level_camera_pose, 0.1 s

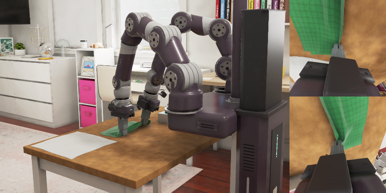R -9 438 1639, -22 96 17, -77 -28 58, 2. L -100 450 1503, 1 100 0, 80 -1 -60, 3. Base. Camera 465, 0 19 98, 100 2 0
R498610660478596517423472558002 L475612626501600500580499440003 B500500500

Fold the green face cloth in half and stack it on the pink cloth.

R498609660478596517423472558000 L475611626500600501580500440005
